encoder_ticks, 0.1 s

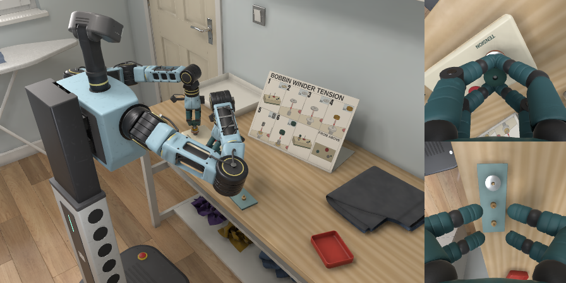R joints 36 67 -32 135 77 -105 68, 362 -255 150, 7 0 -100, 97 -21 7, 23, tips 19 -20 109, 19 20 109, -19 20 109, -19 -20 109. L joints 72 22 -75 95 74 -99 -65, 455 36 117, 0 0 -100, 71 70 0, 0, tips 19 4 130, 19 -4 130, -19 -4 130, -19 3 130. Torso joints 662. Base. Camera -474 -1162 1032, 54 63 -56, 74 -67 -5
2458,2813,1680,3587,2928,858,2824,23,19,-20,109,19,20,109,-19,20,109,-19,-20,109,2872,2293,1193,3129,2894,917,1303,0,19,4,130,19,-4,130,-19,-4,130,-19,3,130,662,0,0,2048

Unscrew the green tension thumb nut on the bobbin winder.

2458,2813,1680,3588,2928,858,2825,23,19,-20,109,19,20,110,-19,20,110,-19,-20,110,2842,2286,1230,3131,2867,891,1717,0,19,-8,124,19,16,119,-19,16,118,-19,-16,119,662,0,0,2048
